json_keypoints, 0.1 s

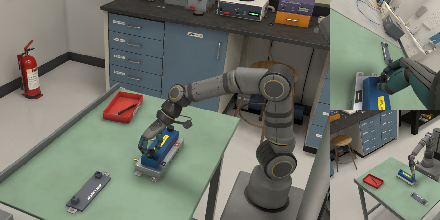R 453 82 86, -1 -1 -100, 66 75 -2, 17, tips 12 25 104, 18 55 105, 3 55 105. Base. Camera 43 1015 842, 32 -80 -50, -92 -40 5
{"arm": {"points": [454.8, 83.8, 205.7, 440.9, 68.1, 86.1, 465.5, 96.0, 85.3], "thumb": [12.0, 25.4, 103.8], "index": [18.1, 54.8, 105.0], "middle": [3.3, 55.5, 105.1]}, "base": [0.0, 0.0, 0.000]}

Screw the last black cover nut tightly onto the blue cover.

{"arm": {"points": [452.9, 82.7, 205.2, 442.1, 78.0, 85.3, 462.9, 86.3, 85.2], "thumb": [14.9, 39.0, 99.8], "index": [17.3, 44.8, 102.1], "middle": [3.4, 49.5, 103.1]}, "base": [-0.1, -0.2, 0.000]}
